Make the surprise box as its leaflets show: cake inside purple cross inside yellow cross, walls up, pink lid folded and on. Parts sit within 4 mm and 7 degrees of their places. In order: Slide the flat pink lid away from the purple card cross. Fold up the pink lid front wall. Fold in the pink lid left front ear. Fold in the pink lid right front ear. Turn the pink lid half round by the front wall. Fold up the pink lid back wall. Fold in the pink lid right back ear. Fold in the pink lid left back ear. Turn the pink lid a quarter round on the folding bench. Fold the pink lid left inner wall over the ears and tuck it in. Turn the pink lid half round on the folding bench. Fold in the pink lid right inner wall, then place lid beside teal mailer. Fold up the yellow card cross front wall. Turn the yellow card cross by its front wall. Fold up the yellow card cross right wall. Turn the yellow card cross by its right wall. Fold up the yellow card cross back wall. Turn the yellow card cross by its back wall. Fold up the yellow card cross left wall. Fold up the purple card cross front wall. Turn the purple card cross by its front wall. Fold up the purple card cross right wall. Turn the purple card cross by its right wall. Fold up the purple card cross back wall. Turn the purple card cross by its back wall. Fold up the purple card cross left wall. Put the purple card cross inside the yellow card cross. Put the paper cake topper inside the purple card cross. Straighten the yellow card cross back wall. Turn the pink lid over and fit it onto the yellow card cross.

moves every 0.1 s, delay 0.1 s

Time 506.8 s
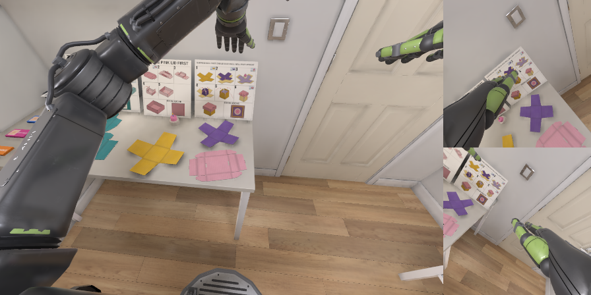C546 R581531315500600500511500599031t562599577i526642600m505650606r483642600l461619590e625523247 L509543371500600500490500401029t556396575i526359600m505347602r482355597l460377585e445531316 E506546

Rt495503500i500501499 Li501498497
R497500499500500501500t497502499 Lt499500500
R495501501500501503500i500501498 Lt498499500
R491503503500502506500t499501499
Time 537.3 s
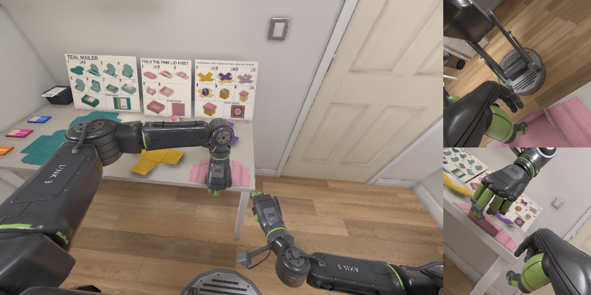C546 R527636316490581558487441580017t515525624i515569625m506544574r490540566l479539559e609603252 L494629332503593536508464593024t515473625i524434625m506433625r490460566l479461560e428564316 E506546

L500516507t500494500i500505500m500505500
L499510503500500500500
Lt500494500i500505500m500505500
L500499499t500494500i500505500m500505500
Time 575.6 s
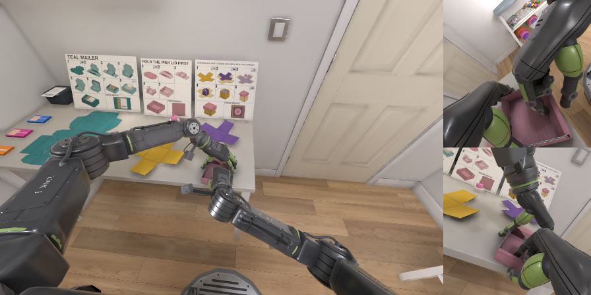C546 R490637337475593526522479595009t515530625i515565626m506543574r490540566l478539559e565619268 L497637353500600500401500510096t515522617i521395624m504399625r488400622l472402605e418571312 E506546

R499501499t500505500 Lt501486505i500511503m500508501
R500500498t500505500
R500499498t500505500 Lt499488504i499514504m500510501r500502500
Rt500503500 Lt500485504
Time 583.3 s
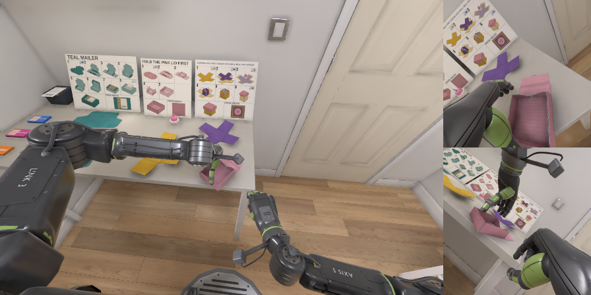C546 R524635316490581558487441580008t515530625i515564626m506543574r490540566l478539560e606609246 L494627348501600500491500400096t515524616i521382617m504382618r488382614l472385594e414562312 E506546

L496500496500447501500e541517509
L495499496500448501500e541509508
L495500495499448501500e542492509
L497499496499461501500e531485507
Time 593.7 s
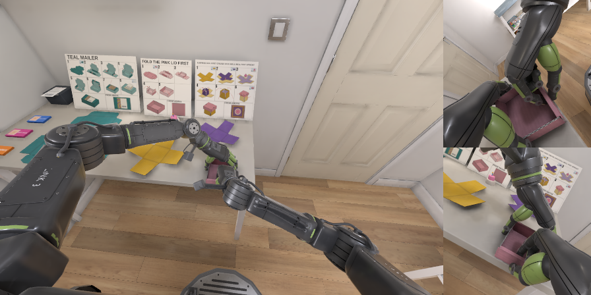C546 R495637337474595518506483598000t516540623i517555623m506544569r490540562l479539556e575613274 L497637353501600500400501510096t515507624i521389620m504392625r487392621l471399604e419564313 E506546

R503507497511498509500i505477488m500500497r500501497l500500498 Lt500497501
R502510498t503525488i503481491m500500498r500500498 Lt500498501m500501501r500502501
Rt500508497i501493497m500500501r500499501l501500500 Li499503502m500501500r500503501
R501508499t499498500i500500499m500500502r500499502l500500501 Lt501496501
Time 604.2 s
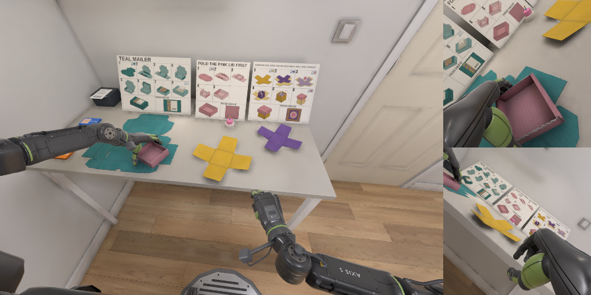C546 R528635317491581558487441580008t515531624i516563625m507544574r490540566l479539559e609606245 L417636374500600500450500413096t515524617i521380615m504383619r488382615l472388596e383556289 E506546

hold
L501495499
L501479500e498488499
L500462500
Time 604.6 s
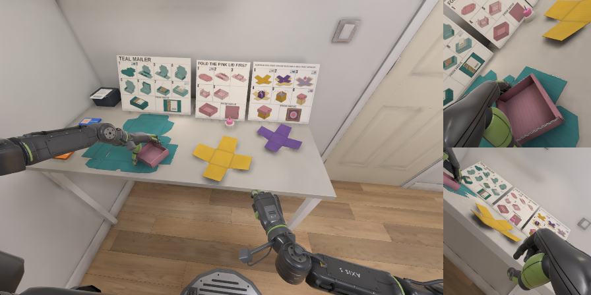C546 R528635317491581558487441580008t515531624i516563625m507544574r490540566l479539559e609606244 L417636374500600500450500413096t515522617i521383618m504383619r488383616l472388597e383556289 E506546

L501458499
L501467498
L501482499
hold
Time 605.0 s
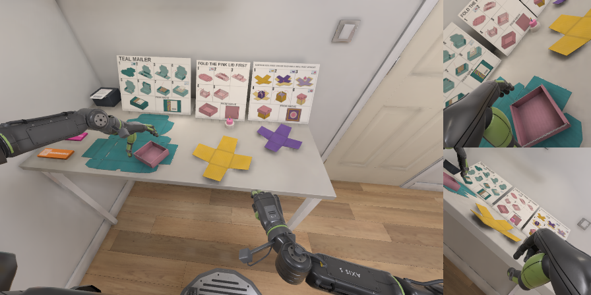C546 R528635317491581558487441580008t515531624i516563625m507544574r490540566l479539559e609606245 L417621374500600501450500413096t515522617i521384618m504383619r488383616l472388597e381549286 E506546

hold
hold
hold
Lt500499501i501502501m500501501r500502500
Lt500496503i501505503m501504502r499523504l500506504
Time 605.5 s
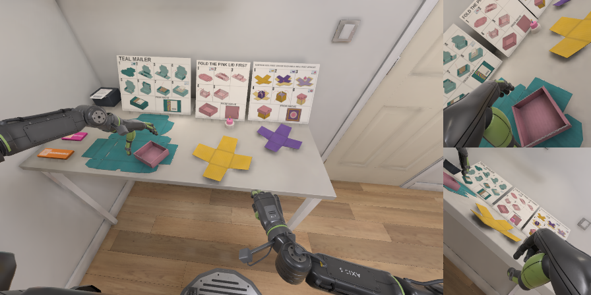C546 R528635317491581558487441580008t515531624i516563625m507544574r490540566l479539559e609606245 L417620374500600500450500413096t515522617i521384618m504383619r488383616l472388597e381549286 E506546

Lt503493505i502508505m501507504r500560491l502535510
Lt500490505i502509505m502509505r502571462l506566492
Lt499493503r503549451l506563461
Lr502518465l503535455
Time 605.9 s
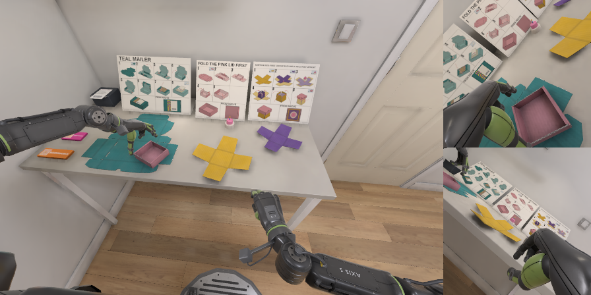C546 R528635317491581558487441580008t515531624i516563625m507544574r490540566l479539559e609606245 L417620374500600500450500413096t516515622i523392623m506391624r489453594l477442601e381549286 E506546

Lm500502501l502507470
Lr500501493l501500492
Lr500500495l501500496
Ll500500498
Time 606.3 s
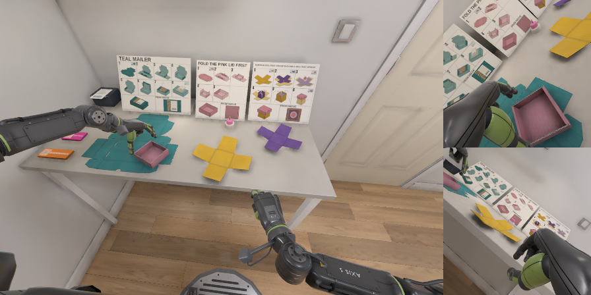C546 R528635317491581558487441580008t515531624i516563625m507544574r490540566l479539559e609606245 L417620374500600500450500413096t515512623i524394624m506394625r490460569l479461562e381549286 E506546

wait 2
Rt506502500i499504501m499499501
Rt529514496i498530501m499500516r500499508l500500502
Rt547533484i502556491m497531546r497512538l499500516
Rt544549468i506564478m496585542r492556553l492524541
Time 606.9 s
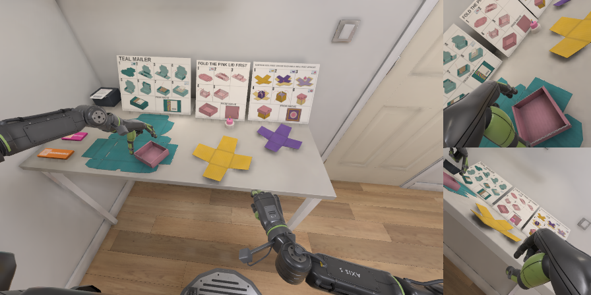C546 R528635317491581558487441580009t524534624i515571626m506543579r491540567l479539560e609606245 L417620374500600500450500413096t515512623i524394624m506394625r490460567l479461560e381549286 E506546

Rt518556457i511549473m497604510r491599525l482566535
Rt495544464i509524483m501575485r494590494l481578511
Rt490523481i506509492r500542485l486555489
Rt493507495i503502498m502508493r502509493
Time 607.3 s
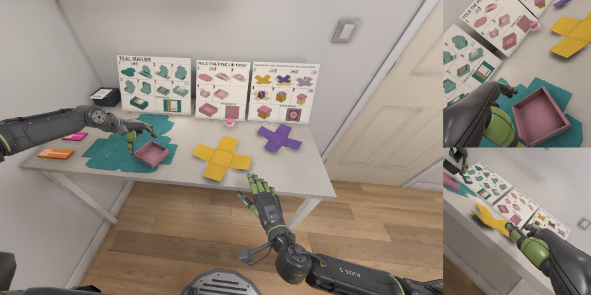C546 R528635317491581558487441580032t567594581i524639602m503643612r481628611l463597603e609606245 L417620374500600500450500413096t515512623i524394624m506394625r490460567l479461560e381549286 E506546

Rt496496506i502493507m501475515r502489508l498505495
Rt491488514i502481515m501418513r504445516l503476512
Rt483482516i502477517m501394473r506406487l514434505
Rt477482512i502482511m501423444r506417448l519422472
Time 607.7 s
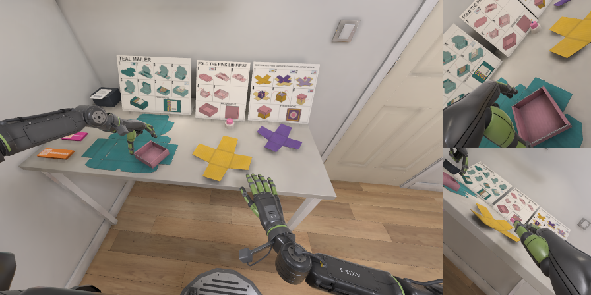C546 R528635317491581558487441580013t556597583i527633608m505616625r484620615l459613594e609606245 L417620374500600500450500413096t515512623i524394624m506394625r490460567l479461560e381549286 E506546

Rt481488507i501490505r503458441l513448453
Rt490497499i500492504l507485460
Rt498498500m500500493
Rt501498500m500501494r500500496l501501495
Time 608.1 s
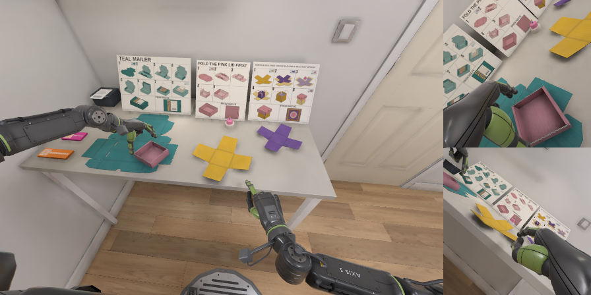C546 R528635317491581558487441580000t532580595i529614619m506539570r490537562l477537559e609606245 L417620374500600500450500413096t515512623i524394624m506394625r490460567l479461560e381549286 E506546

hold
Rt500498500
hold
R489500500500504500500e485511509 L511499500500503500500t500484502i500514501m500511500
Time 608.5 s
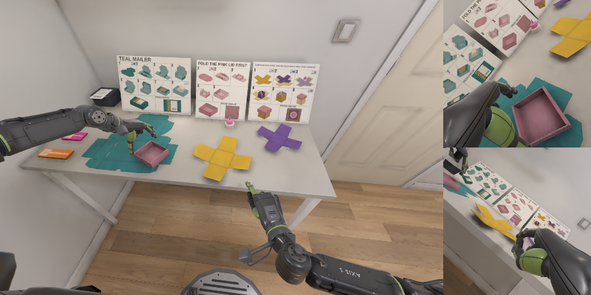C546 R528635317491581558487441580000t533578595i529610621m506540564r490537559l478537554e609606245 L417620374500600500450500413096t515512623i524394624m506394625r490460567l479461560e381549286 E506546

R465500503499512500500e451534520 L532501501500508500500t500483502i500515501m500512500
R445500506498518500500e418547523 L549503502500513500500t500485501i500513500m500512500
R437500507498520500500e401543519 L555504503500515500500t500490500i500511500m500512500
R434500507498521500500e396528515 L557504503500515500500t500489500i500512500m500512500
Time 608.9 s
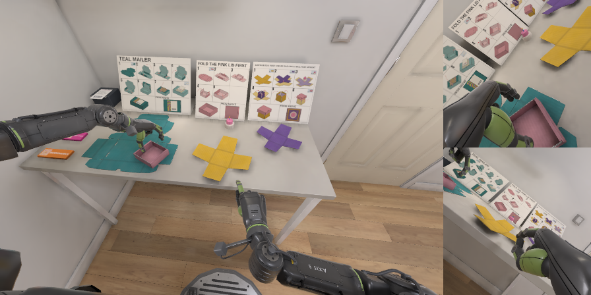C546 R514636319499582558499442582000t533578594i529610621m506540564r490537559l478537554e589618251 L429621375500600500441500419074t515496625i524409625m506405625r490460567l479461560e384549291 E506546

R433500507498522500500e396510518 L559504502500515500500t500487500i500512500m500512500
R438498507498520501500e408492525 L561503503500516500500t500489500i500512500m500512500
R463497504499511501500e447488520 L561503503500516500500t500491500i500512500m500512500
R489497501 L561503504500516500500t500491500i500511500m500512500
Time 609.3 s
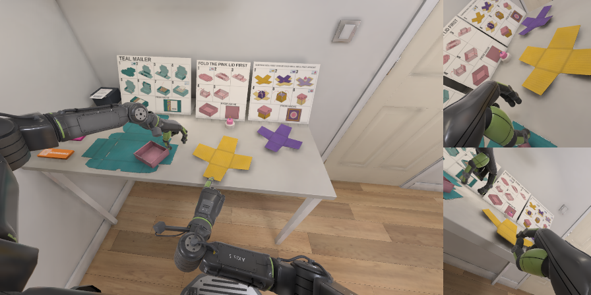C546 R488636322517584552525445580000t533578594i529610621m506540564r490537559l478537554e547624260 L455623377500600500424500435046t515483625i524424625m506420625r490460567l479461560e397551303 E506546

R501499499500500500500 L562503503500516500500t500491500i500505500m500505500
L556503502501514500500t500496500i500503500m500505500e539512519
L532502501501508499500m500502500e524507511
Lt501492498i500505499m500506499r500499498l500500499
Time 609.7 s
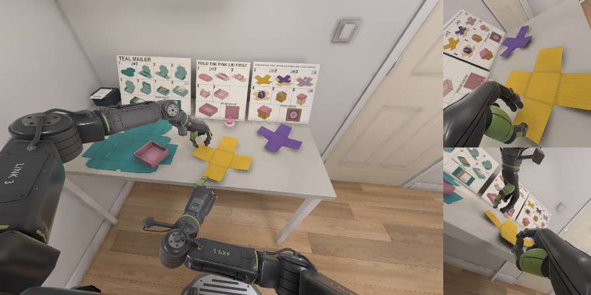C546 R484636322518584552528445579000t533578594i529610621m506540564r490537559l478537554e543622261 L480626378499600500411499455027t515474625i524433625m506431625r490460567l479461560e413556312 E506546

Lt500498500i500501500m500501500r500500499l501500500
L499497499i500499500m500501500
Lr500500501
Li500499500
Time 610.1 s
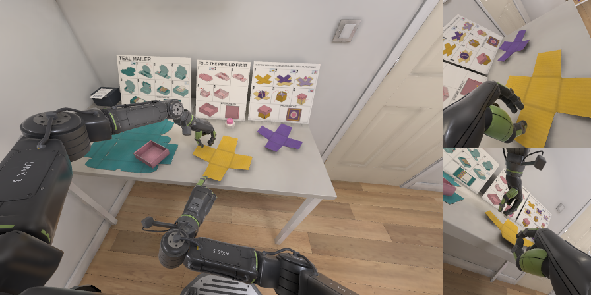C546 R484635322518584552528445579000t533578594i529610621m506540564r490537559l478537554e543622261 L482625379500600500410500457021t515471624i524435625m506434625r490460566l479461559e416556313 E506546

R503499499
R503499499
hold
hold
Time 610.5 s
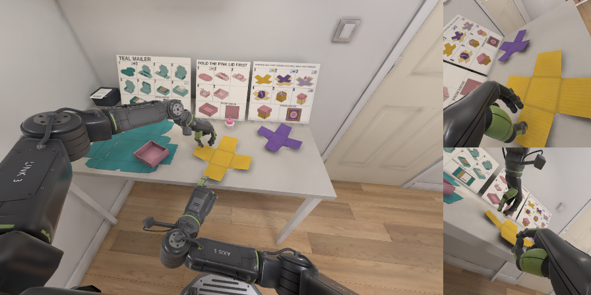C546 R485636322518584552528445579000t533578594i529610621m506540564r490537559l478537554e543622261 L482625379500600500410500457022t515472625i524434625m506434625r490460566l479461560e415556313 E506546

R502501498 L500501499
R508511495499500501500 L496515498
R514520493498500501500 L492528497
R511522496498501501500 L493531498500501501500
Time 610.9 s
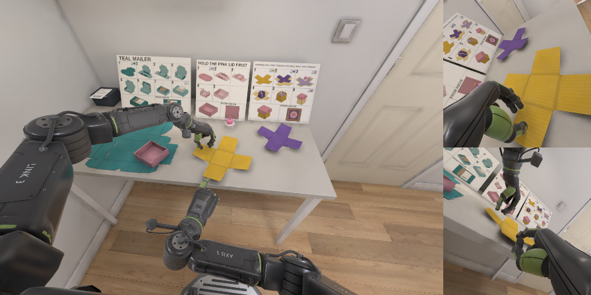C546 R487639321518584551528446580000t533578594i529610621m506540564r490537559l478537554e545623260 L481630378500600500410500457022t515472625i524434625m506434625r490460566l479461560e415558313 E506546

R506518503498500501500e506497505 L498524499
R507510516e508491518 L501513499
R509501526e508488526
R502493523e501488525
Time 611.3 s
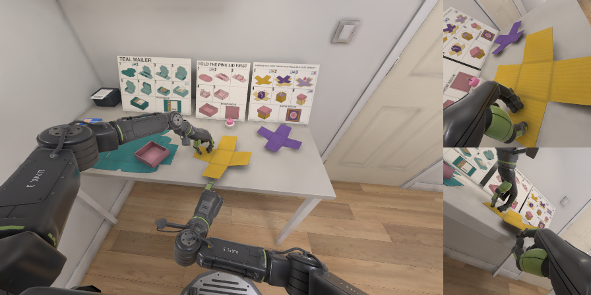C546 R490646326517586549529448581000t533578594i529610622m506540564r490537559l478537554e549623263 L480637379500600500410500457023t515472625i524434625m506434625r490460566l479461560e416564313 E506546

R493485515500500500500e492489519
R488483511502500499500 Lt500499499
R490484513503500499500
R498481521e497486521
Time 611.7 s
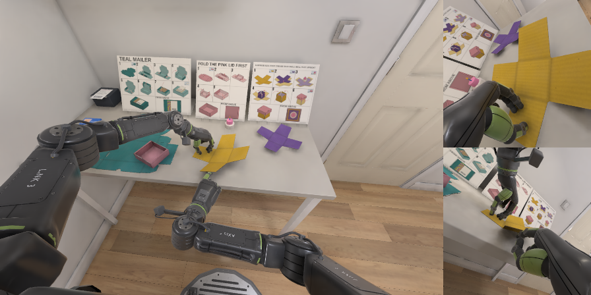C546 R487640333518585550528447580000t533578594i529610622m506540564r490537559l478537554e547618271 L480637379499600500410500457024t515473624i524434625m506434625r490460566l479461560e417564313 E506546

R507478528499500500500e507477532 L500508497500500500500t499498500
R512484532497500501500e511475533 Lt500496500i500501500m500502500
R512494532496500502500e511476528 Lt500490498i500504499m500504498r500500497l500500498
R512504529494500502500i500501499e510480521 Lt501484496i499507498m500507497l500500497
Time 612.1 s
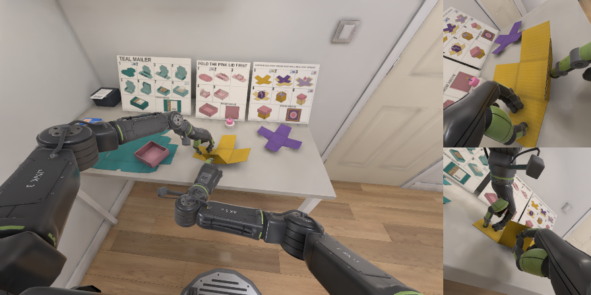C546 R490633345517586549529448581000t533578594i529609622m506540564r490537559l478537554e549610282 L480637379500600500410500457023t515473624i524435625m506435625r490460566l479461560e416564313 E506546

R509510524494500502500e507484515 Lt501485496m500505498r500500497
R507513517494500502500e505487512 Lt501489498i499503500m500502500r500500497l501499497
R505513511495500502500e504490509 Lt499506502i501494502m500494503r500500502l500500502
R504512506i501500500e501495504 Lt499511504i501491503r500500502l500500503
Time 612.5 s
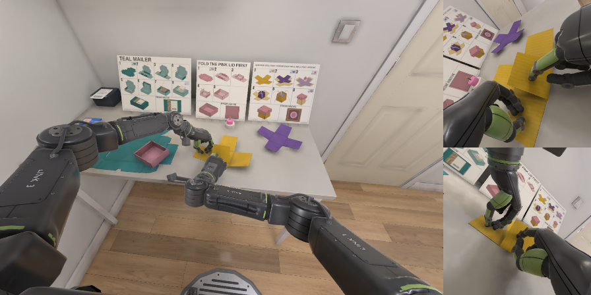C546 R493638354515590541530456585000t533578594i528610621m506540564r490537559l478537554e552602289 L479637379500600500410500457007t516463622i522442623m506440623r490460562l479461556e417564313 E506546

R502512503 Lt499513503i502489503m500494502r500499503
R501512502 Lt499513502i502490502m501495501r500500502
R501511502 Lt499513502i501491502m501496501
R501508501i500499501 Lt498513502i501491502
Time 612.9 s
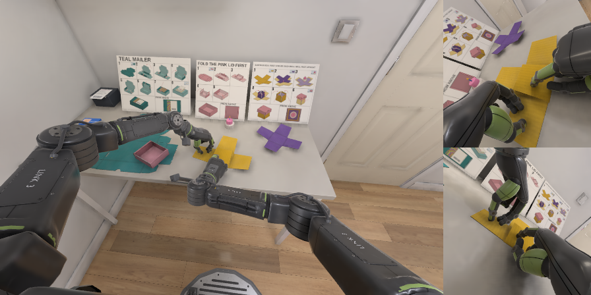C546 R494643356514591540531457585000t533578594i529611621m506540564r490537559l478537554e551602289 L480637379500600501410501457017t516468623i524437625m506435625r490460566l479461559e416564313 E506546

R501505500 L499504496t498512502i501491502m500497501
Ri500497501 L499485497t498512502i501491502
L500463498i501493501e492476500
R502502500i500495502 L502448500t501498500i500502500m500501500e491468499
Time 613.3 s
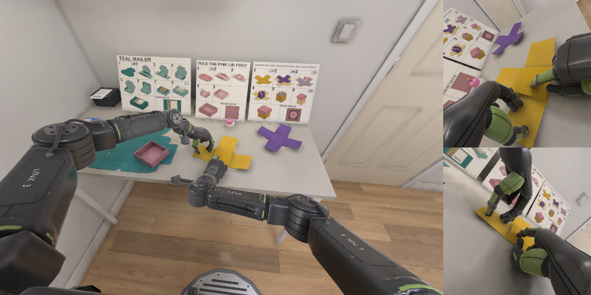C546 R494645356514590541531457585000t533578594i529613620m506540564r490537559l478537554e551603289 L479633378500600500410500457035t514480625i524428627m507432626r490460566l479461559e415563312 E506546

L503452497500498500500t501492499i499506499m500502500e492471498
Ri500494502e500500500 L507467491499489501500i499506499e493471497
Ri500493503 L512482485499480501500t501495499e496467497
Ri500493503 L515490482499476501500e503463498
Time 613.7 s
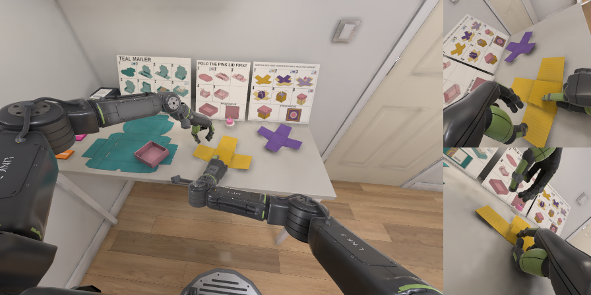C546 R494645356514590541531456585000t533578594i529613620m506540564r490537559l478537554e551603289 L481616376499600500415499447025t515474625i524433626m506434626r490460566l479461559e412549312 E506546

Ri500492503 L515490482499476500500
L515491482499476500500e512471500
L515491483499475501500e512481501
Ri500491503 L515490483499474501500
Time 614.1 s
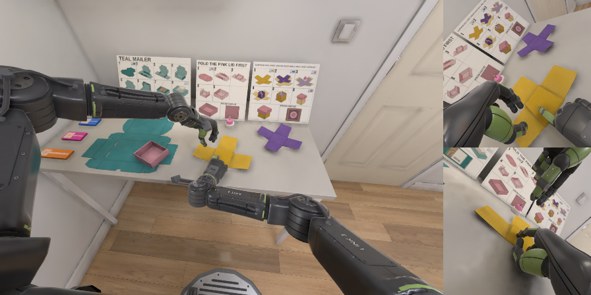C546 R494645356514590542531456585000t533578594i529612621m506540564r490537559l478537554e551603289 L487612369498600498439498421024t515472624i524434626m506434626r490460566l479461559e414534311 E506546

L515489483499474500500
R500495494499500500500 L511492487499481500500
R497484488501500499500i500491503 L505497494500491500500
R493480477503500498500i499494502
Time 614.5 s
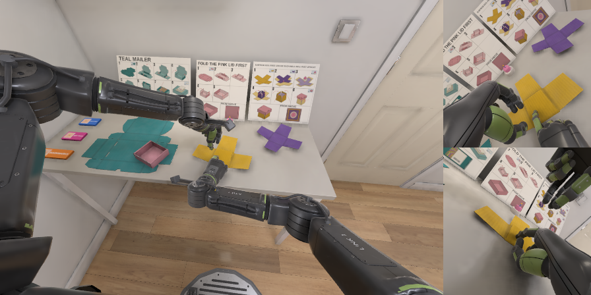C546 R493643355514590542530456584000t533578594i529606623m506540564r490537559l478537554e551603288 L492609363499600497466497406024t515472624i524434626m506434626r490460566l479461559e419529312 E506546

R488485466505500498500i499501500
R486496456506500498500i500505498e490516485
R484506452505500498500i500506498e486526473
R486511457503500499500e485529466 L501506499
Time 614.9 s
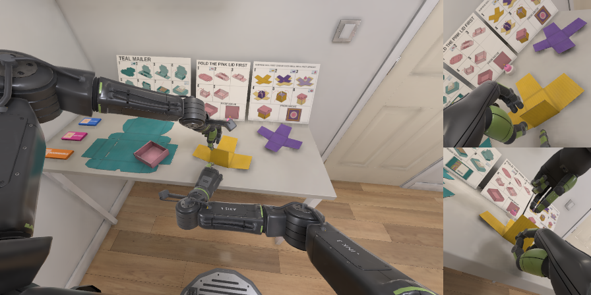C546 R488639339517586549529449581000t533578594i529606622m506540564r490537559l478537554e550606285 L492609362499600497467497406024t515472624i524434626m506434626r490460566l479461559e420529311 E506546

R489510467502500500500e488525466 L501517499
R491510472502500500500e489521468 L501517499
R492510474e490517472 L501508499
R495507481
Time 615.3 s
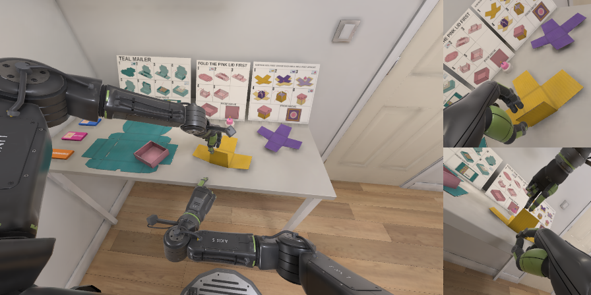C546 R483644325518584551528446579000t533578594i529609622m506540564r490537559l478537554e544617271 L492615362499600497467497406024t515472624i524434626m506434626r490460566l479461559e421532313 E506546

R498502491
hold
hold
hold
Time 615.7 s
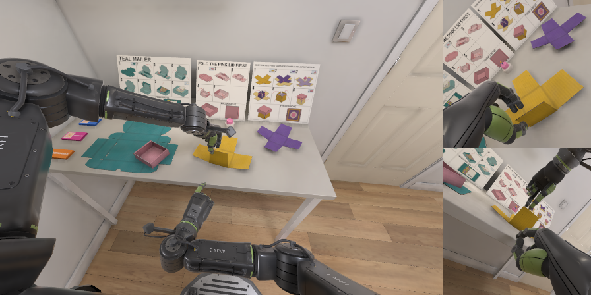C546 R482646322518584551528446579000t533578594i529609622m506540564r490537559l478537554e542620266 L492615363499600497467497406024t515472624i524434626m506434626r490460566l479461559e421533313 E506546

hold
hold
R500499499
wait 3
Le497508501
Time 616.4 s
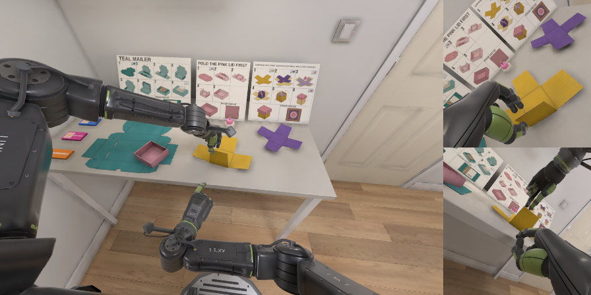C546 R482646322518584551528446579000t533578594i529609622m506540564r490537559l478537554e542620266 L492615362499600497467497406024t515472624i524434626m506434626r490460566l479461559e421533313 E506546

Le489522501
Le487532501
R500499499 Le488534500
Le490534499
